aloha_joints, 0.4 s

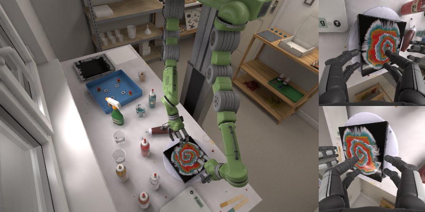R joints -53 18 59 5 39 -69 154, 394 350 140, 0 50 -87, 1 -87 -50, 60, tips 18 -38 147, 18 37 147, -18 38 147, -18 -38 147. L joints 56 31 42 7 66 -133 84, 394 534 136, 0 -50 -86, 0 -86 50, 60, tips 18 38 147, 18 -38 147, -18 -38 147, -18 38 147. Torso joints 815. Base. Camera 798 662 1030, -39 -50 -77, -82 56 5
[0.973, 0.544, 0.734, 0.127, 1.153, -2.323, 1.464, 0.47, 0.018, 0.038, 0.147, 0.018, -0.038, 0.147, -0.018, -0.038, 0.147, -0.018, 0.038, 0.147, -0.931, 0.308, 1.033, 0.091, 0.686, -1.199, 2.693, 0.47, 0.018, -0.038, 0.147, 0.018, 0.037, 0.147, -0.018, 0.038, 0.147, -0.018, -0.038, 0.147, 0.815, 0.000, 0.000, 0.000]

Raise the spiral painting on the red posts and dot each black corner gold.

[0.972, 0.559, 0.697, 0.138, 1.139, -2.308, 1.444, 0.48, 0.018, 0.038, 0.147, 0.018, -0.038, 0.147, -0.018, -0.038, 0.147, -0.018, 0.038, 0.147, -0.937, 0.343, 0.978, 0.085, 0.677, -1.165, 2.696, 0.47, 0.018, -0.038, 0.147, 0.018, 0.038, 0.147, -0.018, 0.038, 0.147, -0.018, -0.038, 0.147, 0.815, 0.000, 0.000, 0.000]
